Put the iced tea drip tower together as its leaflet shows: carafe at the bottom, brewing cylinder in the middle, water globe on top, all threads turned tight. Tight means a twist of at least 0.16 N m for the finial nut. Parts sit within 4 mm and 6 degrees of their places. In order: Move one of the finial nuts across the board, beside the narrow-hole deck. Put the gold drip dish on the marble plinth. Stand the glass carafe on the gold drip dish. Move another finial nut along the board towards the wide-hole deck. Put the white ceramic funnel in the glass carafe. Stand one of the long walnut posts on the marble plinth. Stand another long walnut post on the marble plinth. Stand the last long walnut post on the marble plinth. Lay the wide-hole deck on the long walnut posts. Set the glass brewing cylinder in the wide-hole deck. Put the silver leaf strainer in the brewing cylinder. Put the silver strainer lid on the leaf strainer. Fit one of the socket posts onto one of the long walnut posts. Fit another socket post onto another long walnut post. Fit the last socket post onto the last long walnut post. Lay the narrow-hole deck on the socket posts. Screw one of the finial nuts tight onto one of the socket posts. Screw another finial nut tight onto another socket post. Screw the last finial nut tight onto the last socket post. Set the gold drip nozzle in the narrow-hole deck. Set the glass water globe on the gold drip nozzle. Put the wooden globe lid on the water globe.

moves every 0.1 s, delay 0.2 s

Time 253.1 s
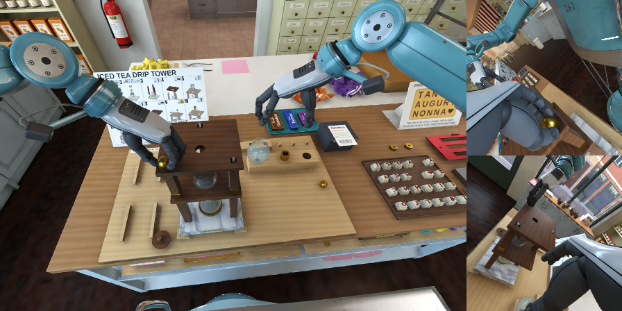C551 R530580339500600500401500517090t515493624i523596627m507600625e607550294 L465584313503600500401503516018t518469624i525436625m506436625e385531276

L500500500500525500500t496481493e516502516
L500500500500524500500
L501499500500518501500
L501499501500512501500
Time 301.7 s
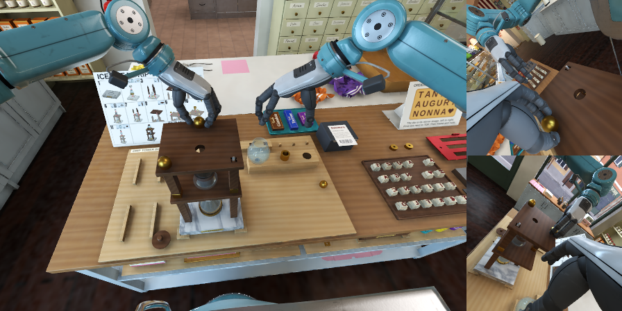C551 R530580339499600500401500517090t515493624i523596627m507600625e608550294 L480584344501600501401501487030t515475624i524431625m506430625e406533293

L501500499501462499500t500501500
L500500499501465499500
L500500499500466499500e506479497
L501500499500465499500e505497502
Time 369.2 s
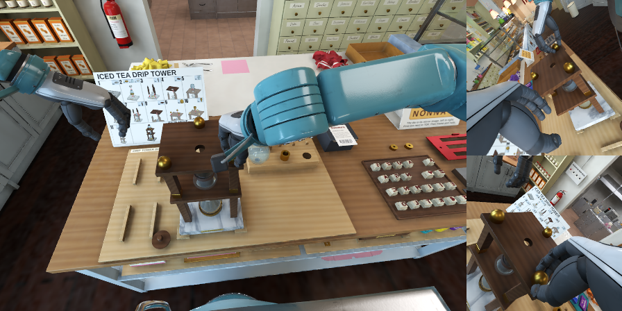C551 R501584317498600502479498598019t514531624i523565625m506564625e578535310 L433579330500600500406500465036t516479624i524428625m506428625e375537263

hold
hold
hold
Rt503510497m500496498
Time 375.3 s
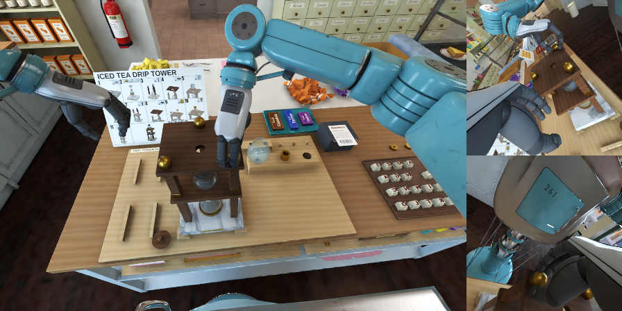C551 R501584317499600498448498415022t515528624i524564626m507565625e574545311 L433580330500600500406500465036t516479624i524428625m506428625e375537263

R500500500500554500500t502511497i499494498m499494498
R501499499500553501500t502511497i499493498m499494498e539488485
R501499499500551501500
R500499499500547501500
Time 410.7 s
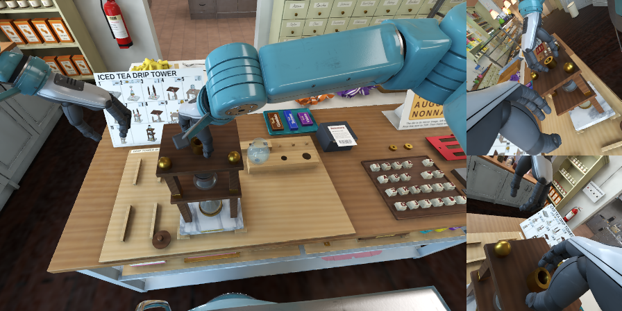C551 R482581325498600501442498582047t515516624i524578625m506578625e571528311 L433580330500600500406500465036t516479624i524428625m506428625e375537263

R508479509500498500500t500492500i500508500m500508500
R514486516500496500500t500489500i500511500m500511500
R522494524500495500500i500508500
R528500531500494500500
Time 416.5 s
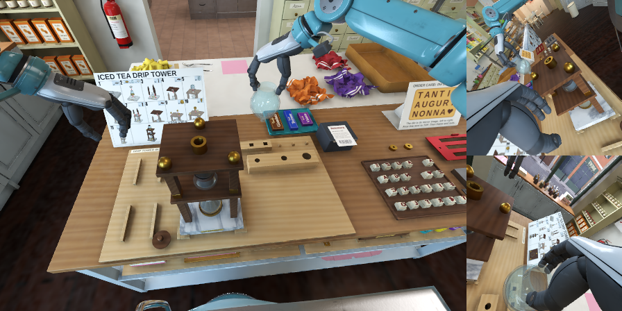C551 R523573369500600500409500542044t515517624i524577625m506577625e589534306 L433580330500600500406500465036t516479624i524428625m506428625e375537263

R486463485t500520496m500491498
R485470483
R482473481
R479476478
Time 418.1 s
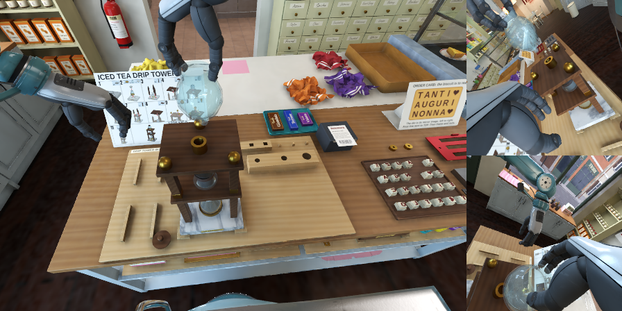C551 R484545327501600500409500542044t514518624i524577625m506577625e575512306 L433580330500600500406500465036t516479624i524428625m506428625e375537263

R500511500
hold
hold
hold
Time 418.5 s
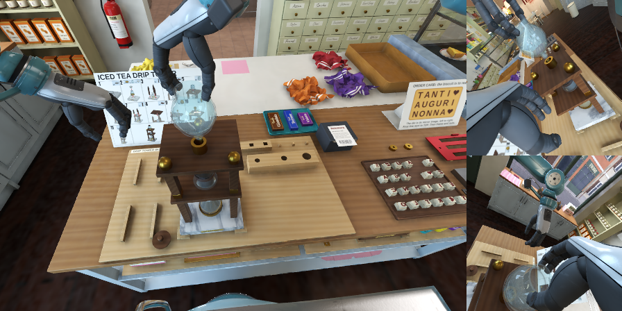C551 R482551325500600500409500542044t514518624i524577625m506577625e575513306 L433580330500600500406500465036t516479624i524428625m506428625e375537263

R500500500
R500501500
R500502499501500501500
R500503499
R500504500
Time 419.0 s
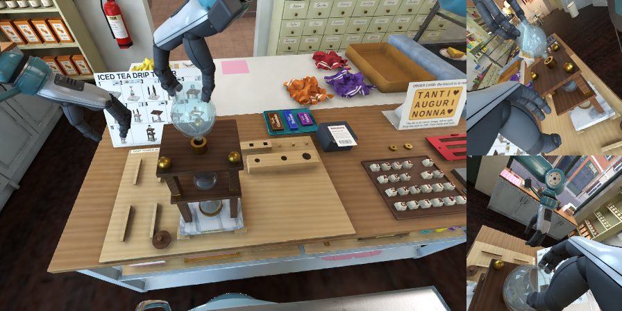C551 R482551325500600501409499542044t514518624i524577625m506577625e576513306 L433581330500600500406500465036t516479624i524428625m506428625e375537263

R500504500
R500504500
R500503500
R500502500
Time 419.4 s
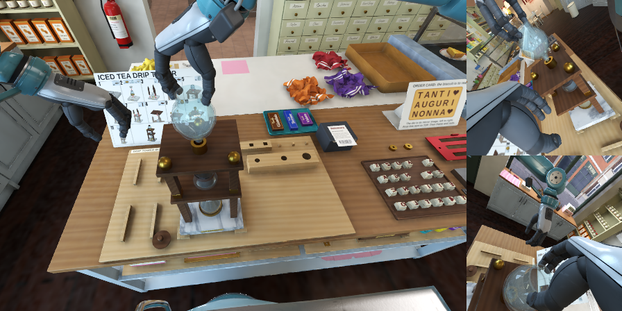C551 R482553325499600501409499542044t514518624i524577625m506577625e576514306 L433581330500600500406500465036t516479624i524428625m506428625e375537263

R500503500
R500504500
R500504500
R500505500
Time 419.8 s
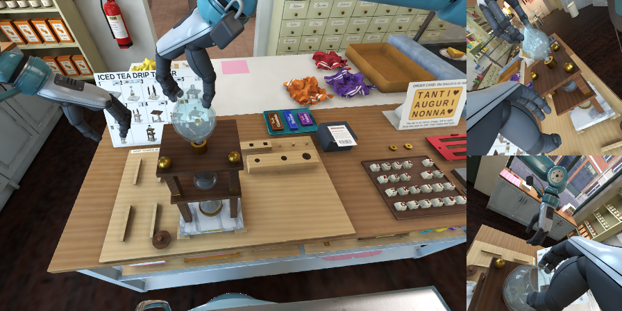C551 R482554325499600501409499542044t514518624i524577625m506577625e576515307 L433581330500600500406500465036t516479624i524428625m506428625e375537263

R500505500
R500505500
R500504500
R500504500
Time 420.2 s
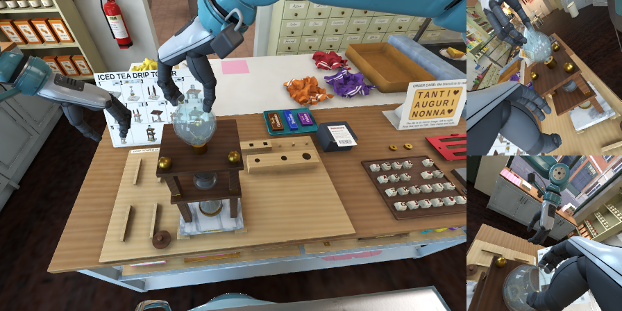C551 R482557325499600501409499542044t514518624i524577625m506577625e577516307 L433581330500600500406500465036t516479624i524428625m506428625e375537263

R500503500t502520496
R500502500
R500502500
hold
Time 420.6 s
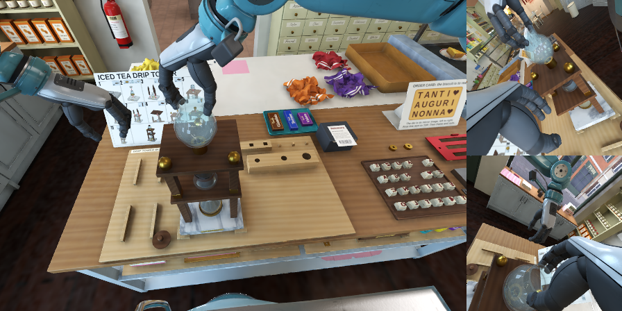C551 R482558325499600501409499542044t515518624i524577625m506577625e577517307 L433581330500600500406500465036t516479624i524428625m506428625e375537263

R500503500
hold
R500500500
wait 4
R500500500
Rt502518497i500491499m500491498 Lm500501500
Rt501508499i500496499m500496499 L498504497t500499500
Rt500499500i499500500m500501500 L496510492t500492499i499503500m500504499
Ri499501500 L492520485t499498500i500502500m500501500
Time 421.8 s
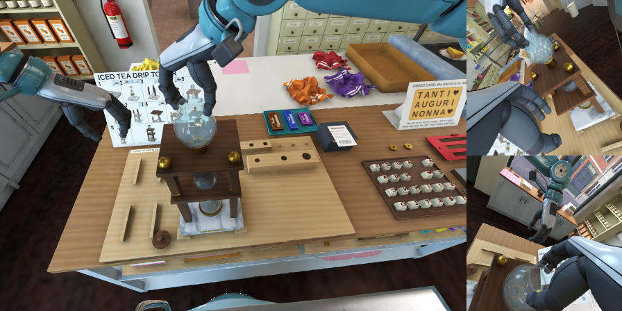C551 R482558325499600501409499542045t515517624i524577625m506577625e577517307 L433581330500600500406500465035t516478624i524428625m506429625e374538263

Rt500499500i500502500m500502500 L489529478t500495499i499502500m500503499
Rt500498500i500502500m500502500 L488537474t500502501i500500501m500499501
Rt500496500i500504500m500504500 L488541472
R500495500t500491500i500508500m500508500 L491541472
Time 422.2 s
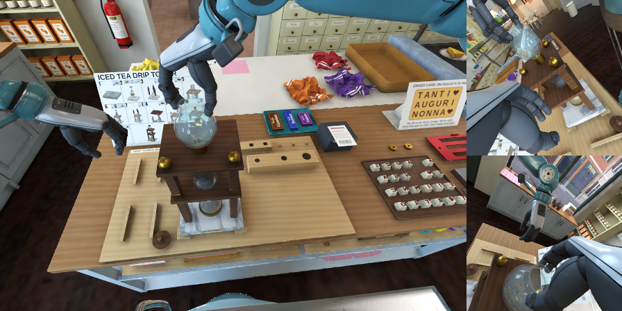C551 R482558325499600501409499542050t515515624i524579625m506579625e577517307 L428593321500600500406500465028t515474624i524430625m506431625e370542254

R500489500t500493500i500506500 L495539475t500501500i500501500
R502482500m500504500 L501537478
R505477501 L505537480
R510478503500501500500 L509536482e500506497
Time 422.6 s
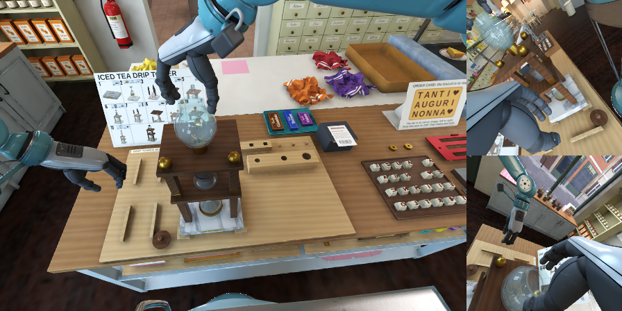C551 R482554325499600501409499542064t515507624i524586625m506587625e577515307 L426610311500600500406500465031t515476625i524430626m506430626e368546245

R516483505500502499500 L514535485e502508503
R524489508499503499500 L521537487500499500500e504510510
R531494510499503500500 L528541488e507516516
R539498512500504500500 L530544490
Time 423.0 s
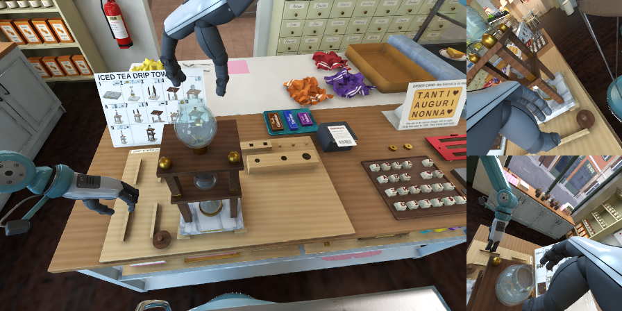C551 R489546327500600501410500544065t515507624i524586625m506587625e581513305 L432626304500600500406500465031t515476624i524430626m506430626e369549247

R546501514500505500500 L527547491
R551505515499506500500e538508484 L520545493
R554508516499506499500 L513540495
R551509516500505499500 L506531498
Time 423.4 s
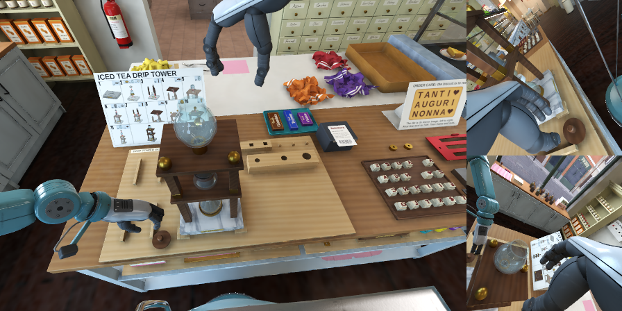C551 R508547333499600500414499550065t515507624i524586625m506587625e596516299 L443645300500600499406499465031t515476624i524430626m506430626e374559254

R544509513500504499500 L502522499
R532506510500503499500 L500513500
R521504507500502500500
R511502504
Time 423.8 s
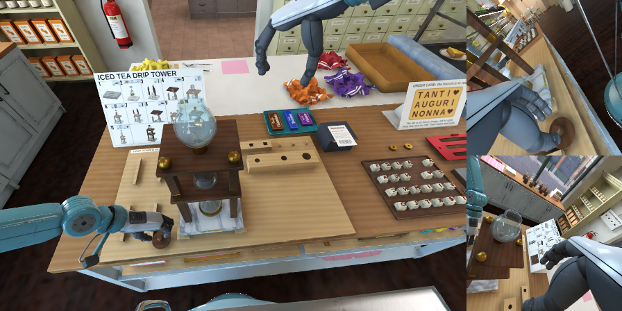C551 R527550339500600500417500556065t515507624i524586625m506587625e608522293 L445655299500600500406500465031t515476624i524430626m506430626e377565257

R504501501
R501500500
hold
hold
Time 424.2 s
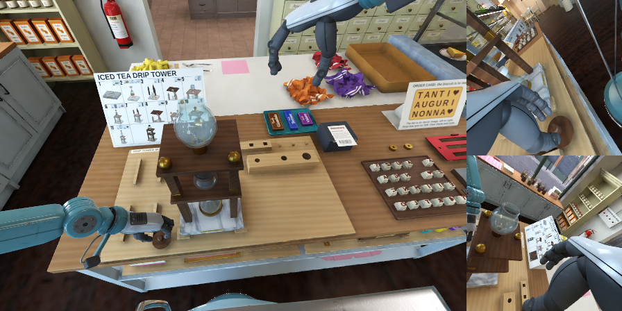C551 R530551340500600500417500556065t515507624i524586625m506587625e610523291 L445656299500600500406500465031t515476624i524430626m506430626e377565257

L500502500
L500505501
L500509500
L500510500
L500510500
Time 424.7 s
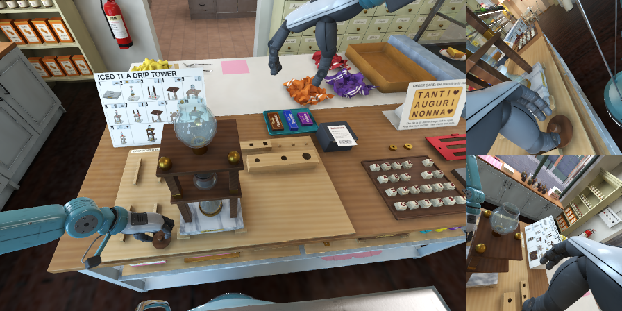C551 R530550340500600500417500556065t515507624i524586625m506587625e610523291 L445658299500600500406500465031t515476624i524430626m506430626e378566257

L500508500t500499500i500502500m500502500
L500505500t500495500i500506500m500506500
L500503500i500506500
Lt500495500i500507500m500506500
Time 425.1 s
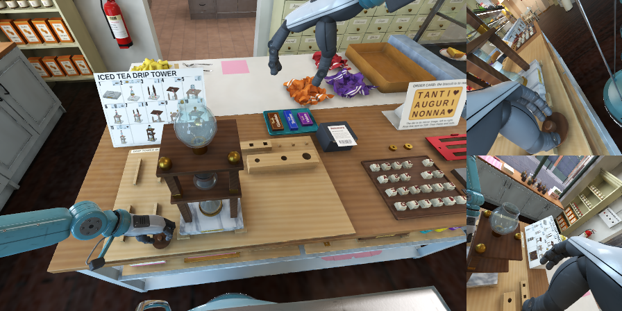C551 R530550340500600500417500556065t515507624i524586625m506587625e610523291 L445661299500600500406500465028t515475624i524433626m506432626e379568258

Lt500495500i500506500m500506500
Lt500496500i500507500m500506500
Lt500496500m500506499
Lt500495500
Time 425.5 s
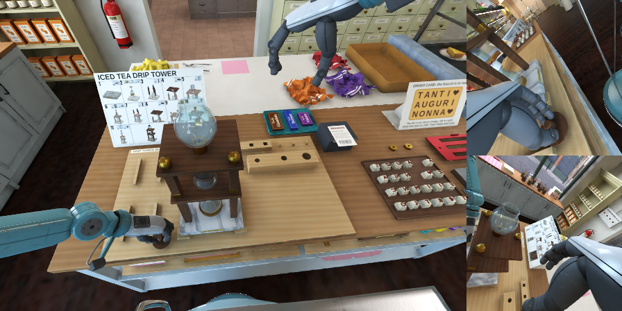C551 R530550340500600500417500556065t515507624i524586625m506587625e610523291 L445661299500600500406500465013t516469624i524441626m506440626e379568258

Lt500498499i500503499m500502499
Lt500491497i499506498m500504498
Lt501484494i498509496m500508496
Li498508497
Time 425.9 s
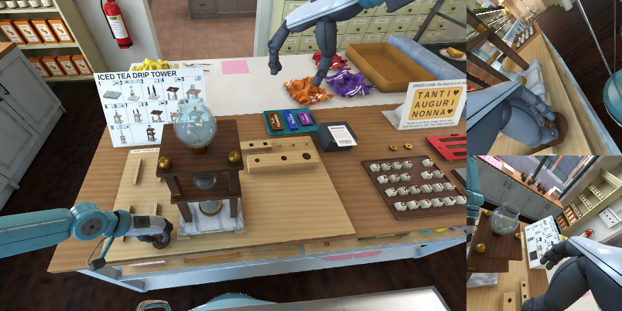C551 R530550340500600500417500556065t515507624i524586625m506587625e610523291 L445661299500600500406500465009t516467624i524444626m506442625e379568258

Lt501488496i499506498m499506497
hold
hold
L500491500
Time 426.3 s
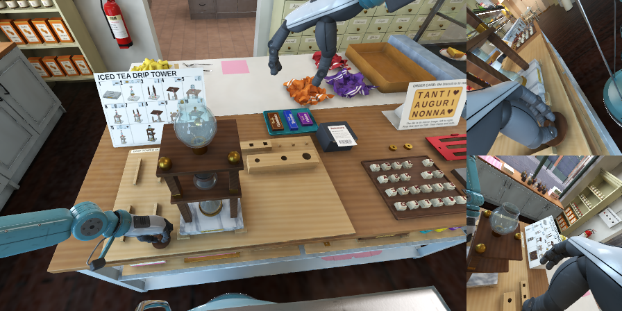C551 R530550340500600500417500556065t515507624i524586625m506587625e610523291 L445661299500600500406500465007t515466624i524445625m506443625e379568258

L500481500
L500467500
L500455500
L500444501t501488496m500507497e486472490
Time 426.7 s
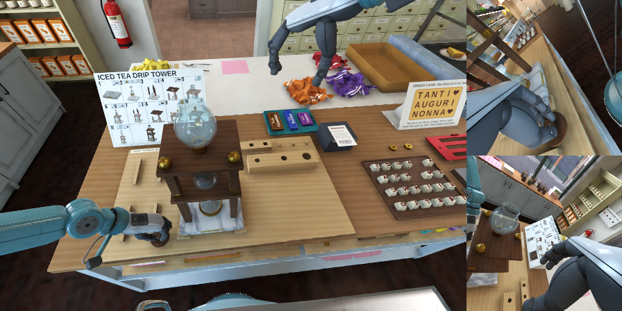C551 R530550340500600500417500556065t515507624i524586625m506587625e610523291 L445653299500600500406500465007t515466624i524445625m506443625e376564256

L500439500t501486495i498507497m500508496e487471489
L500436500t502484494i497508496m500509496e488472487
L500436500t502483494i497509496e491475488
L500436500e493476490
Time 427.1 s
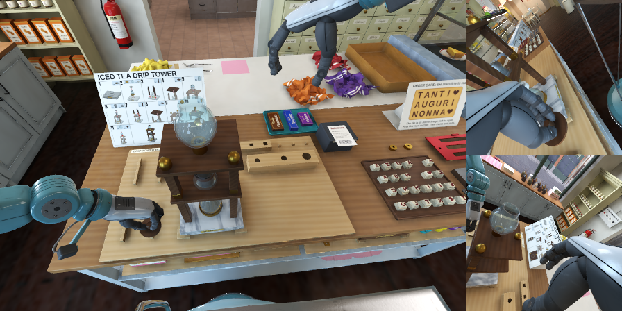C551 R530551340500600500417500556065t515507624i524586625m506587625e610523291 L445624300500600500407500465007t516465624i524445625m506443625e371552251

L501436500
L501436500
L501436500
L502439501
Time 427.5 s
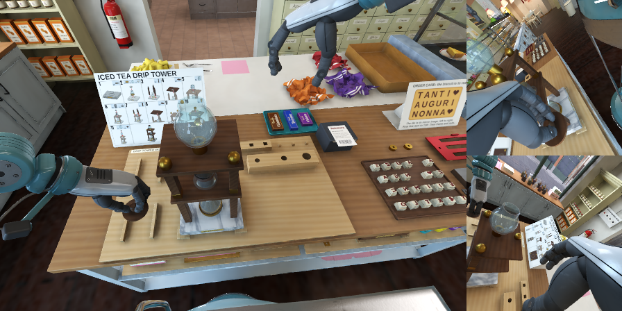C551 R530551340500600500417500556065t515507624i524586625m506587625e610523291 L445600299500600500407500465007t516466624i523445625m506443625e368543247

L504442503
L507446506
L510449508e507481519
L514455510e509480523
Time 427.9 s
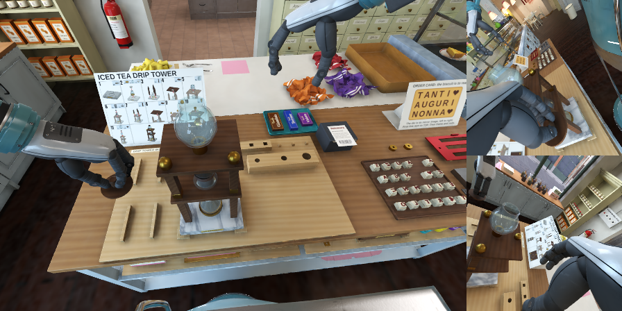C551 R530551340500600500417500556065t515507624i524586625m506587625e610523291 L446575300500600500406500465007t516466624i523445625m506443625e369536249

L516461511t501486495i499507497m500508496
L519466513t501489496i499506498m500506497
L523468516
L528469520
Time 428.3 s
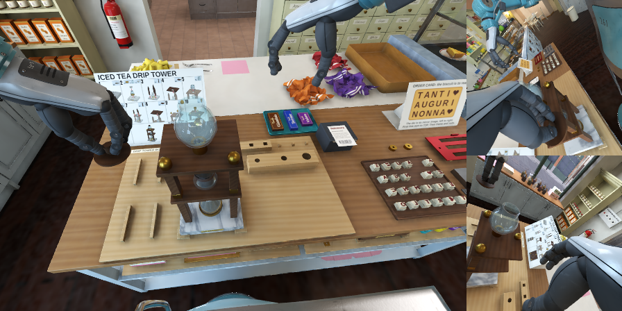C551 R530551340500600500417500556065t515507624i524586625m506587625e610523292 L453558305500600500406499465007t515466624i524445625m507443625e374529260

L532472523
L537475525e532478533
L539479526t501487496m499507497
L535486524t501485496i498507498m499508497
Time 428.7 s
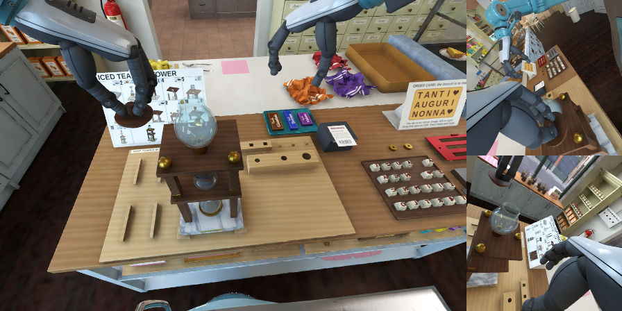C551 R530551340500600500417500556065t515507624i524586625m506587625e610523291 L467545314500600499406499465007t515466623i524445625m507443625e385520274

L530494521t502484495i498508497m499509496
L522504516t502483494i498509496
L515512511
L508517506t501487495i498507497m500508496
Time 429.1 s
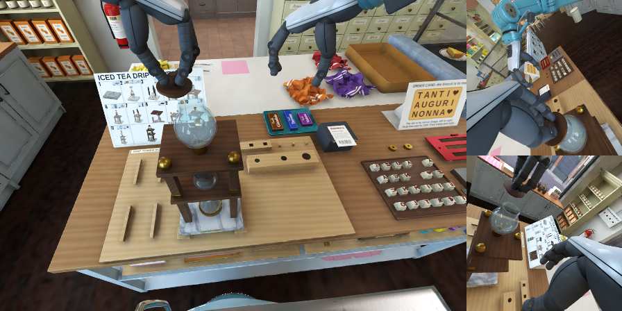C551 R530551340500600500417500556065t515507624i524586625m506587625e610523291 L480542323499600499406499465007t516465624i524445625m506443625e398517284

L503516502t501489497i498506498m500506497
L500511500
hold
L500500500i499506498
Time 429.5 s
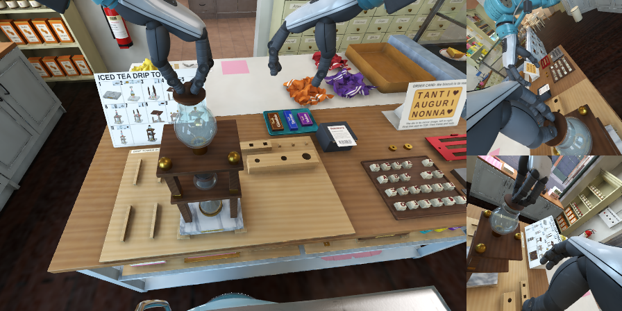C551 R530551340500600500417500556065t515507624i524586625m506587625e610523291 L482549325500600500406499465007t515466624i524445625m506443625e399520286

hold
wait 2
L500501500t501490497i499505498
L500502501m500505498
L500504501
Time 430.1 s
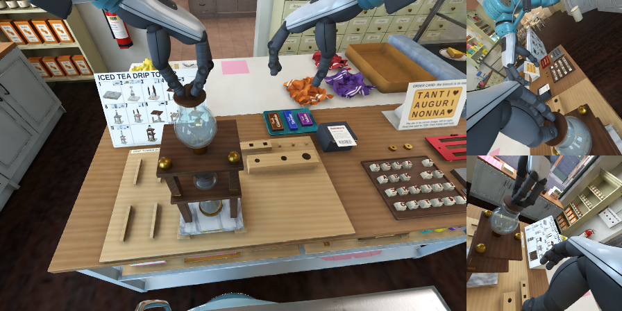C551 R530551340500600500417500556065t515507624i524586625m506587625e610523291 L482549325500600500406500465007t516466624i524445625m506443625e399520286

L500504500
L500504500
L500503500
L500503500
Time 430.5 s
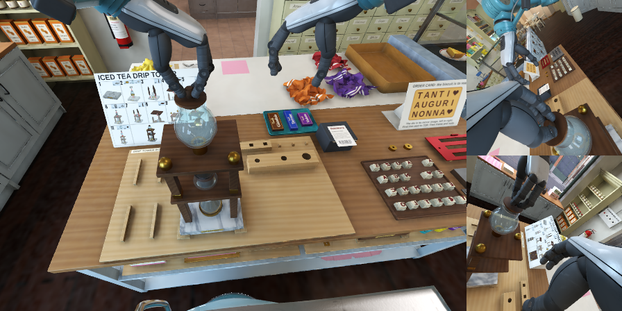C551 R530551340500600500417500556065t515507624i524586625m506587625e610523291 L482550325500600500406500465007t516466624i524445625m506442625e398521286

L500503500
L500504500
L500505500
L500504500
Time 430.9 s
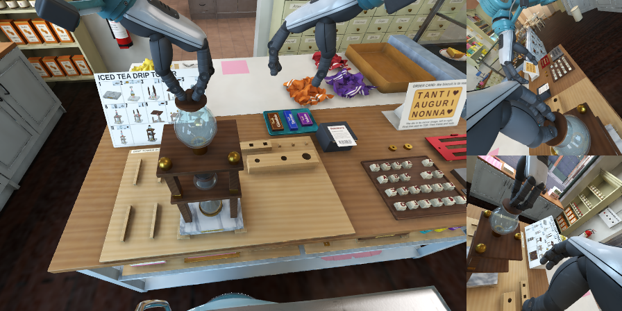C551 R530551340500600500417500556065t515507624i524586625m506587625e610523291 L482552325500600500406500465007t516466624i524445625m506442625e398521286

L500503500
L500503500e498498498
hold
L500502500t501489496m500506497
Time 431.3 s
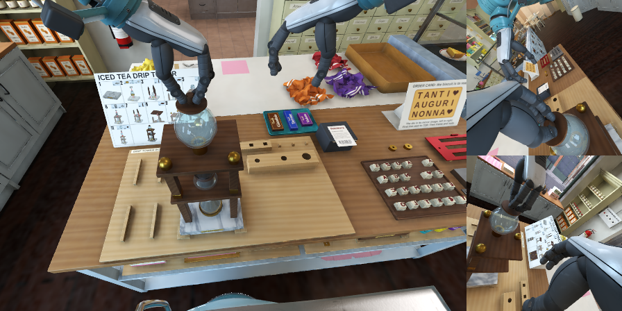C551 R530551340500600500417500556065t515507624i524586625m506587625e610523291 L482553325500600500406500465007t516466624i524445625m506443625e398522286

L500503500t501487496i498506498m500507497
Lt501485495i498507498
L500503500t501483494i498508497m500508496
L500500500
hold
Li498508497
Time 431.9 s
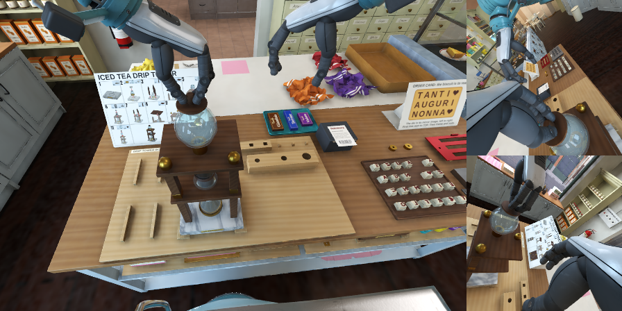C551 R530551340500600500417500556065t515507624i524586625m506587625e610523292 L482553325500600500406500465007t516466624i524445625m507443625e398521285

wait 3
Lt501489497i499505498m499505498
Lt500498500i500501500m500501500
Lt500501500i500499500m500499500
Lt500501500i500498500m500498500
Lt500502500i500498500m500498500
Lt500502500i500497500m500498500
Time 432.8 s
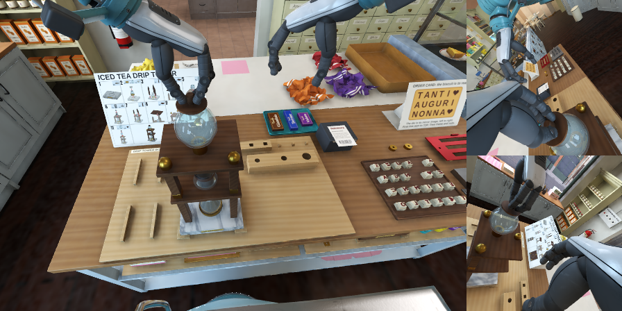C551 R530551340500600500417500556065t515507624i524586625m506587625e610523291 L482553325500600500406500465010t516467624i525444625m507441625e398521285

Lt500508500i500490500m500492500
Lt500507500i499490500
Lt500503500
hold
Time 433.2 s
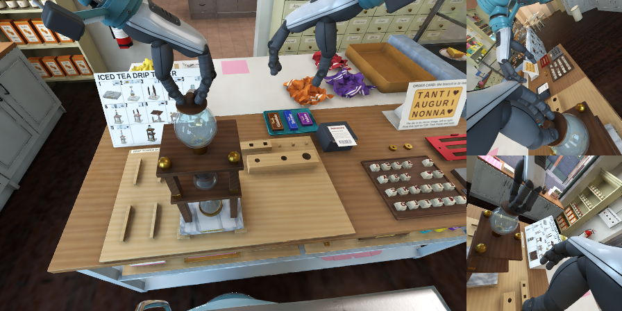C551 R530551340500600500417500556065t515507624i524586625m506587625e610523291 L482553325500600500406500465021t515472624i525437625m506436625e398521285

hold
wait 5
L500498500
L500493500
L500488500
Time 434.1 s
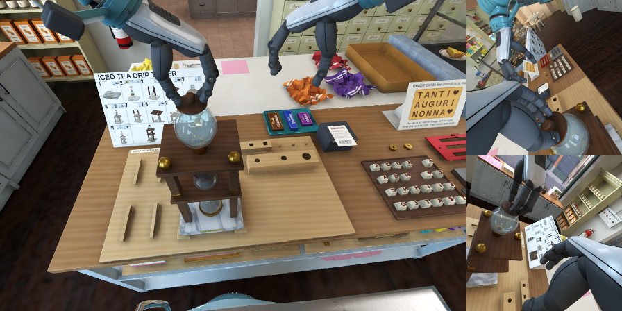C551 R530551340500600500417500556065t515507624i524586625m506587625e610523291 L482553325500600500406500465027t515474624i524432625m506432625e398521285

L500484500
L498482500t500504500i500496500m500496500
L494483501t500510500i500490500m500490500
L489485501t500515500i500486500m500486500
